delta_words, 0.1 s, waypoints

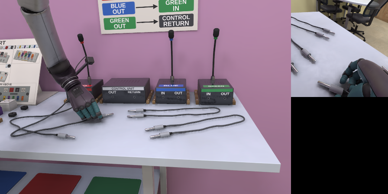R -175 324 762, 40 90 18, 41 -1 -91, 12, tips 17 28 106, 17 66 108, 6 44 74, -10 40 66, -21 39 59. Base. Camera 328, -2 32 95, 100 5 0

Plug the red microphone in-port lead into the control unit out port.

R right 1 down 8 away 1 tipaway 0 close 1i500500500m500500500r500500500l501500499
